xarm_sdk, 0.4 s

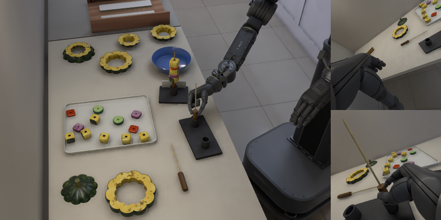R 647 -56 876, 59 68 -44, 77 -63 6, 4, tips 14 30 105, 12 55 105, 6 38 54, -8 35 49, -18 35 44. L 502 260 1054, 0 0 -100, -100 0 0, 81, tips 13 10 103, 18 -89 104, 3 -90 105, -11 -90 102, -24 -88 86. Base. Camera 1280 721 1850, -39 -60 -70, -84 54 0
right.set_servo_cartesian([647.0, -56.1, 876.2, 172.4, -63.6, 57.6])
right.set_gripper_position(44)
right.move_thumb(13.7, 29.6, 104.8)
right.move_index(12.5, 55.1, 105.4)
right.move_middle(5.8, 37.6, 54.3)
right.move_ring(-8.3, 35.3, 48.5)
right.move_little(-18.5, 35.1, 44.0)
left.set_servo_cartesian([502.5, 260.5, 1053.8, 179.8, 0.0, -89.9])
left.set_gripper_position(850)
left.move_thumb(12.7, 10.4, 103.3)
left.move_index(17.7, -89.0, 104.3)
left.move_middle(3.4, -89.5, 105.2)
left.move_ring(-10.5, -90.1, 102.1)
left.move_little(-23.6, -87.9, 85.7)
base.move(0.0, 0.0, 0.0)

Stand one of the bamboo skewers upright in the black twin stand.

right.set_servo_cartesian([643.9, -57.3, 866.3, 172.8, -63.4, 57.0])
right.set_gripper_position(0)
right.move_thumb(13.7, 37.6, 101.8)
right.move_index(13.5, 47.5, 103.5)
right.move_middle(5.8, 37.7, 54.5)
right.move_ring(-8.2, 35.5, 47.9)
right.move_little(-17.9, 34.7, 43.5)
left.set_servo_cartesian([502.2, 260.7, 1053.8, 179.8, 0.0, -89.9])
base.move(-0.2, 0.0, 0.0)
